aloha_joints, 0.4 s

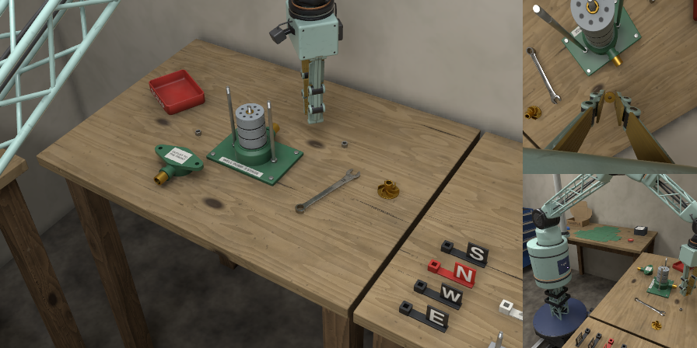R joints 4 56 70 0 55 40, 995 -58 69, -2 1 -100, 69 73 -1, 26. Torso joints 145. Camera -50 -753 997, 58 48 -66, 58 -81 -8
[0.062, 0.982, 1.215, 0.007, 0.961, 0.690, 0.14, 0.145]

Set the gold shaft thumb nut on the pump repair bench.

[0.063, 1.019, 1.230, 0.003, 0.893, 0.776, 0.08, 0.145]
